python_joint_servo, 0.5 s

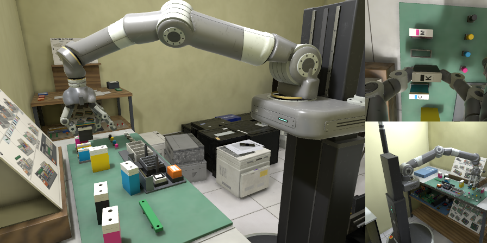R joints 7 68 -47 53 16 81 107, 719 -358 110, 0 -14 -99, -99 -14 2, 43, tips 0 -33 175, 30 105 172, 0 33 178, -30 105 171. Torso joints 777. Camera 650 627 394, -31 -91 -28, -94 33 -3
arm.servo_j([0.115, 1.181, -0.824, 0.926, 0.271, 1.417, 1.863])
arm.gripper.move(0.043)
arm.move_thumb(0.000, -0.033, 0.175)
arm.move_index(0.030, 0.105, 0.172)
arm.move_middle(0.000, 0.033, 0.178)
arm.move_ring(-0.030, 0.105, 0.171)
torso.move(0.777)

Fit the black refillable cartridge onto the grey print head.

arm.servo_j([-0.221, 0.904, -0.927, 1.480, 0.308, 1.230, 1.872])
arm.gripper.move(0.028)
arm.move_thumb(0.000, 0.001, 0.161)
arm.move_index(0.030, 0.099, 0.175)
arm.move_middle(0.000, -0.019, 0.152)
arm.move_ring(-0.030, 0.094, 0.176)
